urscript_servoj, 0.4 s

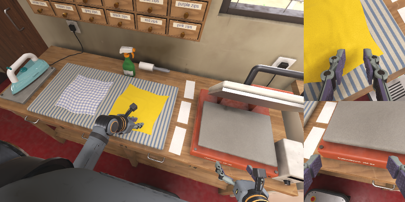R joints -60 40 134 -16 -22 -133, 324 -238 969, 77 17 -61, 19 -98 -4, 106. L joints -24 8 116 22 -58 154, 421 184 904, 54 -26 -81, -43 -90 0, 32. Torso joints 867. Camera 119 20 1589, 54 16 -83, 29 -96 0
servoj([-1.0504, 0.7043, 2.3435, -0.2817, -0.3838, -2.3140]) # right
rq_move(0) # right
servoj([-0.4253, 0.1408, 2.0270, 0.3922, -1.0136, 2.6922]) # left
rq_move(178) # left
set_torso([0.867])

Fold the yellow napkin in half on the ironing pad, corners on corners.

servoj([-1.0488, 0.7003, 2.3433, -0.2746, -0.3842, -2.3242]) # right
servoj([-0.5385, -0.1091, 1.9188, 0.4761, -0.6835, 2.3516]) # left
